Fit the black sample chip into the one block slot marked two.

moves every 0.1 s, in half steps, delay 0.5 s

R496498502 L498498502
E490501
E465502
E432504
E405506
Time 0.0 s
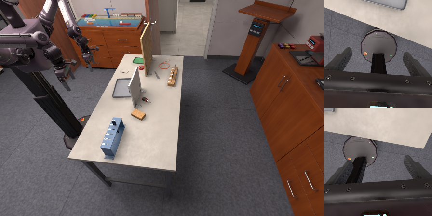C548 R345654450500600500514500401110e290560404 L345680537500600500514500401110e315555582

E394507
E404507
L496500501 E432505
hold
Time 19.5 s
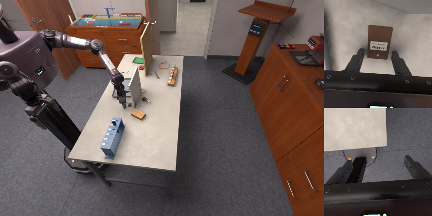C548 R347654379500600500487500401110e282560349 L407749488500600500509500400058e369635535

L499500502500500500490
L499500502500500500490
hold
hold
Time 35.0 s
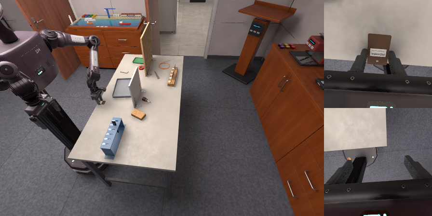C548 R347654379500600500487500401110e282560349 L348749500500600500487500401044e351639564

L479502503
L479502503
hold
hold
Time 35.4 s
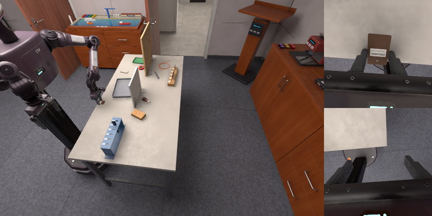C548 R348654379500600500487500401110e282560349 L346749500500600500488500401044e351639564

L499502502
hold
L499500502
hold
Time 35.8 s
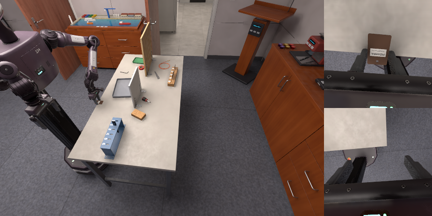C548 R347654379500600500487500401110e282560349 L342749500500600500487500401044e350639565

hold
hold
L503500500500500500510
L500500500500500500509
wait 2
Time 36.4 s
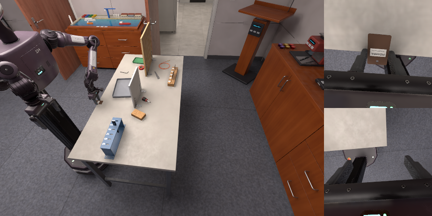C548 R348654379500600500487500401110e282560349 L342749500500600500487500401044e349640566

L499500502
hold
hold
hold
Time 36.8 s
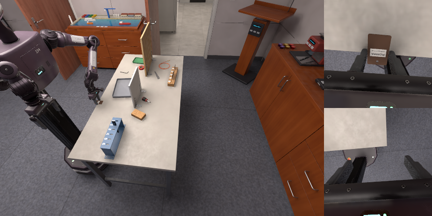C548 R348654379500600500487500401110e282560349 L342749500500600500487500401052e350640565

hold
L494482500498500499461
L488466495497500497500
L484470479486504498500
L481482460473508498500
L480490452466510497500
L480492449463510497500
L481492448463508497500e476494522
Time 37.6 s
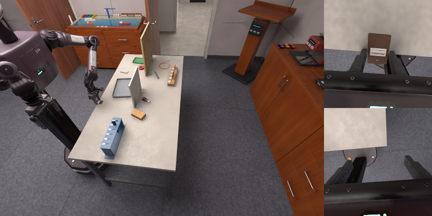C548 R348654379500600500487500401110e282560349 L342747500500600500487500401039e349639566

L481492448463508497500e480498514
L483492449463508495500e480504512
L482492453463508495500e482506509
L481490455463506495500
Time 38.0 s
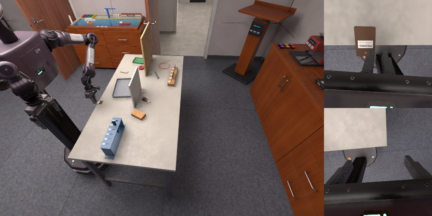C548 R347654379500600500487500401110e282560349 L338743493501598483482483403014e344636572

L481490455463506495500
L481492455461506496500
L482492456461504496500
L482490459464504496500
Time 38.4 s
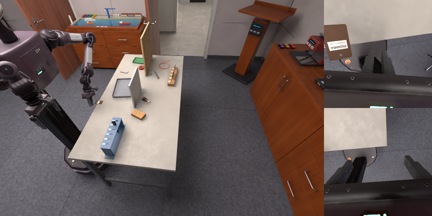C548 R348654379500600500487500401110e282560349 L334741481501590456476458413014e339636576

L481490463464504496500
L483492465463500495500
L482492466463498495500e492540478
L483492470464498496500e492540475
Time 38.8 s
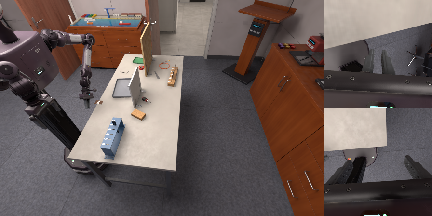C548 R347654379500600500487500401110e282560349 L331739472502577436471439426014e336639576

L484492473464496496500e485544474
L485494477465492494500
L487494484467488496500
L491496489466486497500
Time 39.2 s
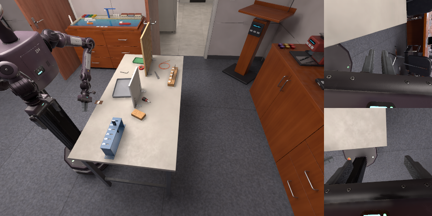C548 R348654379500600500487500401110e282560349 L327737462502552415466420450014e334646573

L492498494466486497500
L493498499470482498500
L495500506473476501500
L497502513473474501500
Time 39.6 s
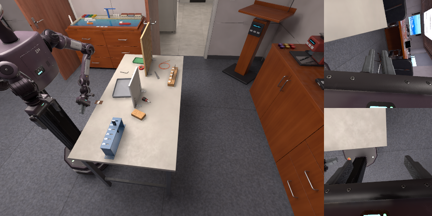C548 R348654379500600500487500401110e282560349 L324736456506530405465411470014e331656568

L499504520475472502500
L501506527479470503500
L504510532482468506500
L509510536485466508500
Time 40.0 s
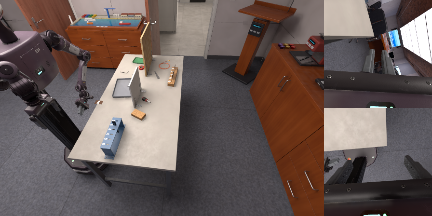C548 R347654379500600500487500401110e282560349 L322735454518502402465407491014e320667561

L509510539486466507500
L509512545488466508500
L510514547491466511500
L511514549492464512500
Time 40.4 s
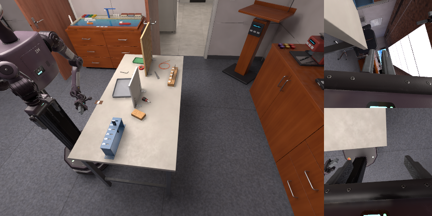C548 R347654379500600500487500401110e282560349 L322736458538485409467406502014e301675553

L513514550492464512500
L513514553494466513500
L513516556495466512500
L512516557497464513500
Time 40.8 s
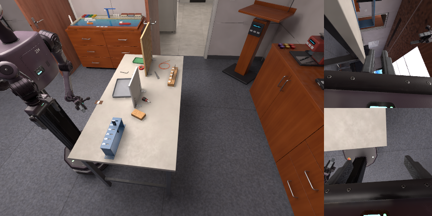C548 R347654379500600500487500401110e282560349 L324739467561479423471404504014e281678541

L512516557497464516500
L512516560498466514500
L512518560498466514500
L511518559498466514500
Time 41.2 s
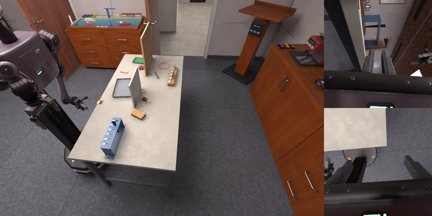C548 R347654378500600500487500401110e282560349 L326742478580482443480402502014e269676532

L509516555498470514500
L503510534498480509500
L500502513
hold
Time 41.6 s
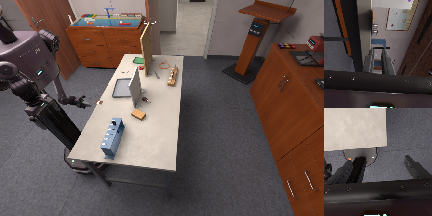C548 R347654378500600500487500401110e282560349 L329745489593489464489401500014e263673526

hold
hold
hold
L520498498
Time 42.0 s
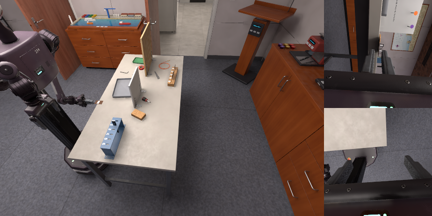C548 R347654378500600500487500401110e282560349 L331749501599499486499400500014e260672524

L538496495
L537496497502502501500
L527498499e516506519
L521500500500500500500e516508509
L517500499
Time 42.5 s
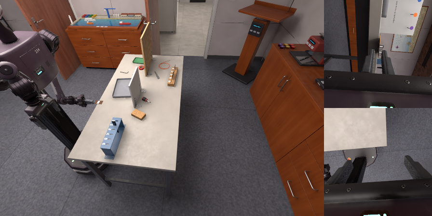C548 R347654378500600500487500401110e282560349 L331749502599499488499400500014e260672523

L508500499
hold
L499500502
hold
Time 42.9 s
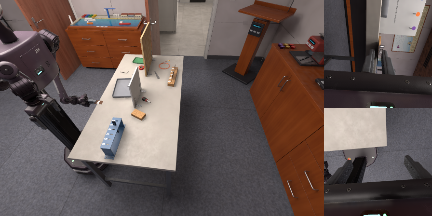C548 R348654379500600500487500401110e282560349 L339748501599500487500400499014e263673528

L499498502500500500486
hold
L499500502
hold
hold
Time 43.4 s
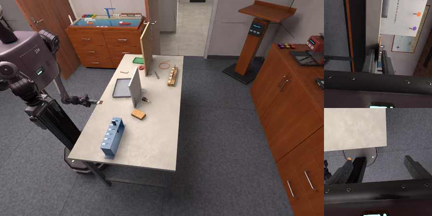C548 R347654378500600500487500401110e282560349 L341749500599500487500400499014e264674528

hold
L500478503
L503456500
L513454488500508503500
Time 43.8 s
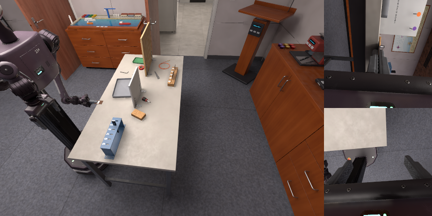C548 R347654378500600500487500401110e282560349 L341749500599500487500400499001e264674528

L527456471499518507500
L542458454498526509500
L549458442499532510500
L551458443502534513500
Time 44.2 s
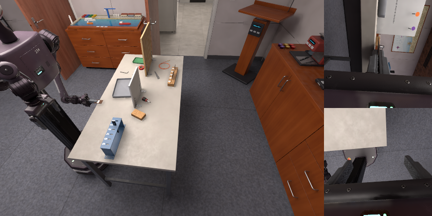C548 R347654378500600500487500401110e282560349 L341747500599500488500400499001e263673531

L548460446507534514500
L544460451508534512500
L543460455508534512500e572474561
L541462461511532512500e573470554
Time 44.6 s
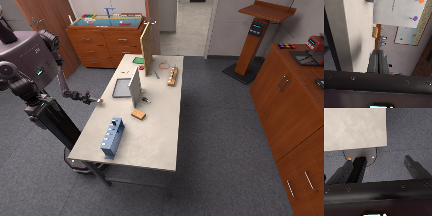C548 R347654379500600500487500401110e282560349 L349736492596506473506400500001e266668548

L538462467514532512500
L535464472515532510500
L532466477516530509500
L530466481518530510500
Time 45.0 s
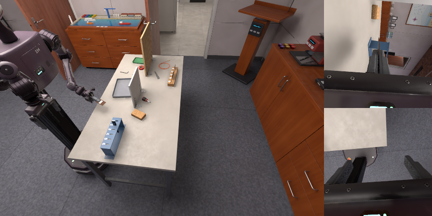C548 R348654379500600500487500401110e282560349 L360727480585517450515401492001e279663565

L527466484519528511500
L525468489521528510500
L521470494522528508500
L521470497523526507500
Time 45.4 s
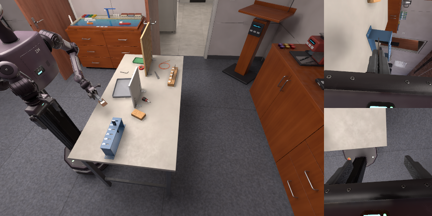C548 R348654379500600500487500401110e282560349 L368719473569530434520405477001e294656575

L518472500523526507500
L516474503523526507500
L515476507525526505500
L514476509525526505500
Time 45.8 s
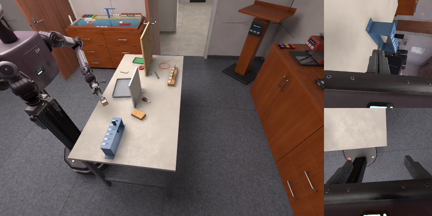C548 R348654379500600500487500401110e282560349 L374712470551546427520411458001e306648581

L511476512527524505500
L511476515527524505500
L510478516527524505500
L507478516529524503500
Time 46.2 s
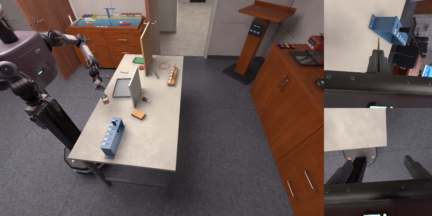C548 R348654379500600500487500401110e282560349 L378707470536559428515420442001e316643582

L507480519529524503500
L506480521527524502500
L505480522527522502500e560482469
L504480527530522502500e564470468
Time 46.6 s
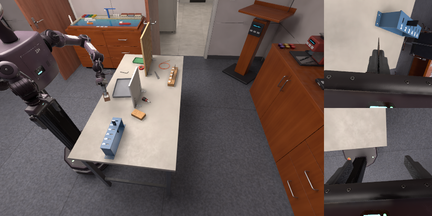C548 R348654379500600500487500401110e282560349 L382701473519576437503436423001e326643579

L504478527530522502500e561460471
L504480527528524500500e559436477
L504480529530522499500e558414478
L504480532530522499500e551400480
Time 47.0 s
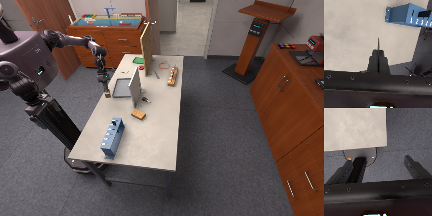C548 R348654379500600500487500401110e282560349 L384696477508588453489454412001e338643573

L504480532528522498500e545402472
L504478532528520498500e538408467
Re503498500 L504478532527520499500e531416463
L503486521518512500500e518446476
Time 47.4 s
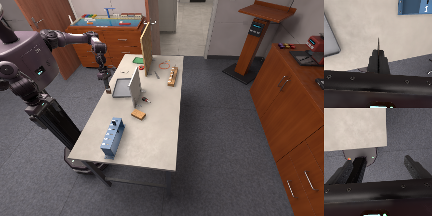C548 R348654379500600500487500401110e282560349 L386692483501596473473474407001e351633567

hold
L497498503
hold
hold
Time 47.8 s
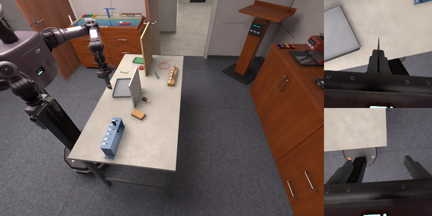C548 R348654379500600500487500401110e282560349 L387688490499600495458495409001e361611562

B498497503
B496491508
B493483515
B490477520
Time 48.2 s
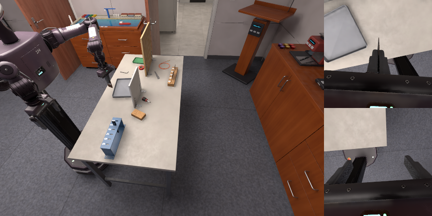C548 R348654378500600500487500401110e281561349 L387686492499600500455500411001e363604559

B487471525
B484465531
B482459536
B481455540
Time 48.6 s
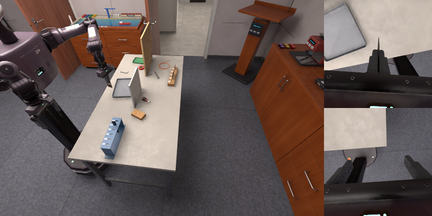C548 R348654378500600500489500401110e282561347 L386687492499600500457499410001e361604559

B479451544
B478447547
B477443550
B476440552
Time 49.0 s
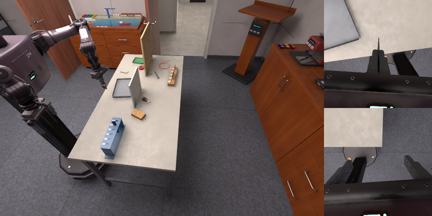C548 R347654371500600500498500400110e283561336 L375686488499600500465500406001e346604553

B475439553
B474438554
B474438555
B475438555
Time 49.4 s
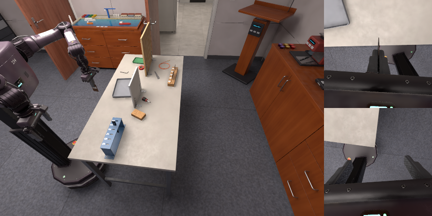C548 R347654360500600500512500401110e289561318 L359687480499600500478500402001e322604541

B475440554
B476441552
L498500501 B477444549
B478448546
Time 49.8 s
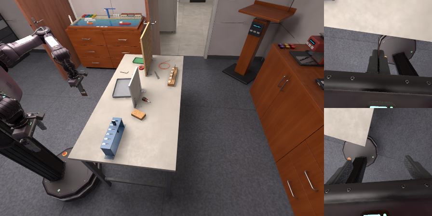C548 R349654348500600500526500403110e300561296 L343686469499600500493500400001e295604521

B479451543
B481455540
B483461535
B485467530
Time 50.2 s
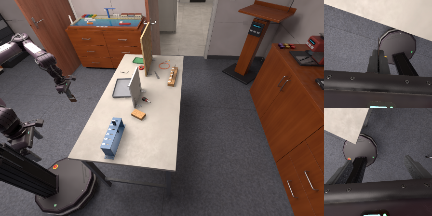C548 R355654335500600500544500410110e314561276 L326686452499600500512500401001e271604497

B488472524
B491479519
B493485514
B496492508
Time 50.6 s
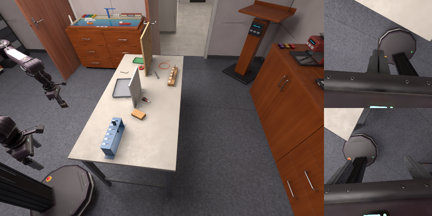C548 R360654326500600500555500416110e328561262 L316686438499600500524500403001e255605475

hold
hold
hold
hold
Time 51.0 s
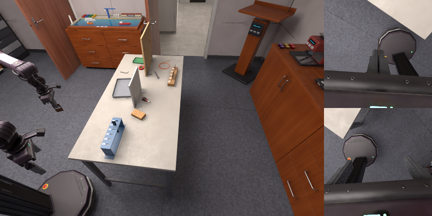C548 R363654321500600500561500421110e337560255 L312686430499600500531500405001e247605462

hold
hold
B500499500
B501497502
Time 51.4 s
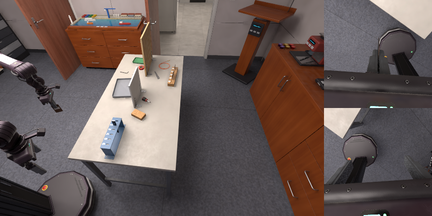C548 R363654322500600500561500421110e338560254 L311687430499600499532500405001e246605459

B502494503
B502491504
B503488505
B504485507
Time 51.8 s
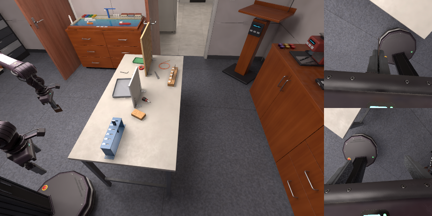C548 R363654321500600500561500421110e338561253 L311686429499600500532500405001e246604459

B505483508
B505480509
B506478510
B507476511
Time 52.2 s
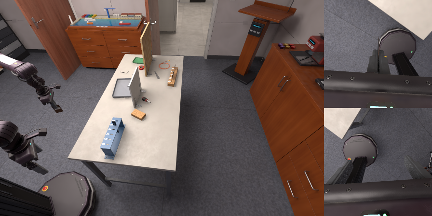C548 R365654321500600500562500422110e341561253 L312687429499600499533500406001e247604458

B508473512
B508470514
B509468515
B510465516
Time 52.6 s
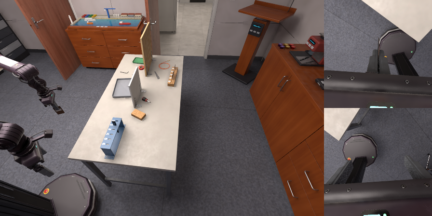C548 R373654319500600500564500423110e349561250 L316687425499600499535500406001e250604453

B511463516
B511461518
B512459519
B512457520
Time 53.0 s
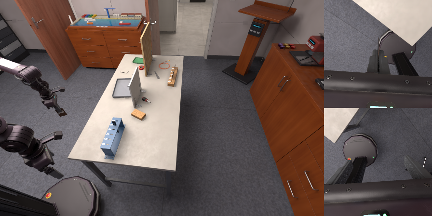C548 R382654316500600500567500426110e362561246 L322687421499600499539500408001e256604445

B513455520
B514453521
B514451522
B514449524
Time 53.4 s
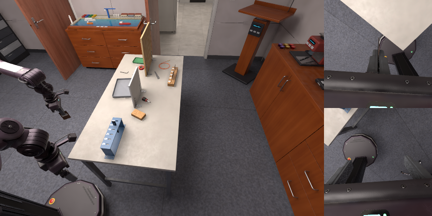C548 R399654313500600500571500430110e380561242 L333687413499600499544500410001e263604436

B515447524
B516446525
B516445525
B517443526
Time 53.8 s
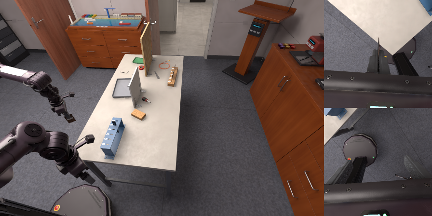C548 R415654310500600500575500434110e402561239 L343687407500600499549500413001e274604424

B517442527
B517441528
B518439528
B519438528
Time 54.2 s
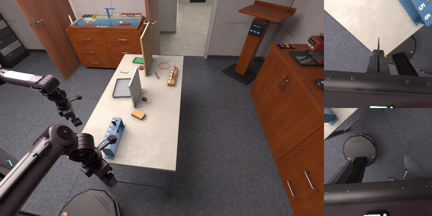C548 R439654308500600500580500440110e429561236 L359686398500600499556500417001e287604411

B518438528
B518437529
B519436529
B519436530
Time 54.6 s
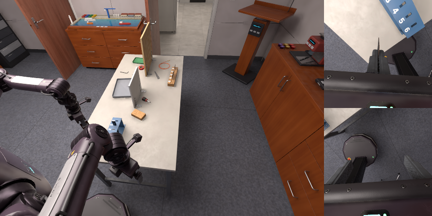C548 R462654308500600500585500447110e458561236 L375687391500600499563500422001e302604398

B519436530
B520435530
B520434530
B519434530
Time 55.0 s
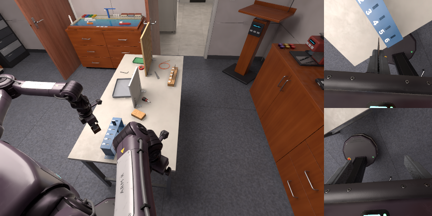C548 R485654310500600500589500454110e490561238 L391687386500600499569500428001e320604386

B519435529
B519435529
B519435530
B519435530
